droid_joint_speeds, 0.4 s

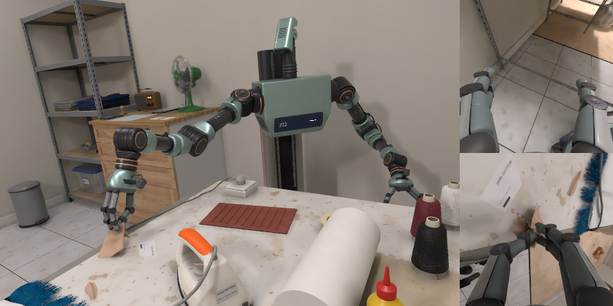R joints 54 50 47 26 -83 7, 582 -732 794, 34 -28 -90, 68 -59 44, 0, tips 0 -7 146, 12 5 148, -12 5 148. L joints -31 39 115 57 -24 68, 447 286 585, 76 -38 -53, -40 -91 8, 126, tips 0 75 145, 12 -74 147, -12 -74 147. Torso joints 467. Camera 1382 -541 1162, -95 17 -26, 20 97 -10

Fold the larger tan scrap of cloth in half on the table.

[0.21, -0.14, -0.44, -0.21, 0.74, -0.15, 1.00, 0.000, 0.000, 0.000, 0.000, 0.000, 0.000, 0.000, 0.000, 0.000, 0.00, 0.00, 0.00, 0.00, 0.00, 0.00, 0.00, 0.000, 0.000, 0.000, 0.000, 0.000, 0.000, 0.000, 0.000, 0.000, 0.000]
